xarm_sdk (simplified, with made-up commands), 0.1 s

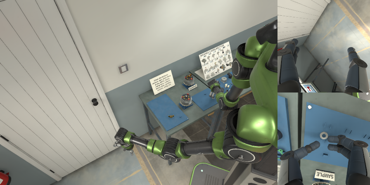R 211 -659 865, -1 -4 -100, 30 95 -4, 17, tips 0 -18 130, 12 17 131, -12 16 130. L 727 220 1019, 48 0 -88, -88 0 -48, 126, tips 0 75 145, 12 -74 147, -12 -74 147. Base. Camera 211 614 2184, 40 -58 -71, -89 -43 -15
right.set_servo_cartesian([211.3, -658.9, 865.1, -177.8, 0.2, 162.4])
right.set_gripper_position(117)
right.move_thumb(0.0, -17.7, 129.7)
right.move_index(11.5, 17.1, 130.5)
right.move_middle(-11.5, 16.3, 130.2)
left.set_servo_cartesian([727.0, 220.0, 1018.5, -151.5, 0.1, -90.0])
left.set_gripper_position(850)
left.move_thumb(0.0, 75.2, 145.4)
left.move_index(11.5, -74.1, 146.5)
left.move_middle(-11.5, -74.1, 146.5)
base.move(0.0, 0.0, 0.0)

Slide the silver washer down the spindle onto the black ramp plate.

right.set_servo_cartesian([211.3, -659.2, 861.2, -177.8, 0.2, 162.4])
right.set_gripper_position(169)
right.move_thumb(0.0, -24.7, 129.7)
right.move_index(11.5, 24.1, 130.5)
right.move_middle(-11.5, 24.3, 131.2)
left.set_servo_cartesian([726.9, 219.9, 1018.5, -151.4, 0.1, -90.0])
base.move(0.0, -0.1, 0.0)
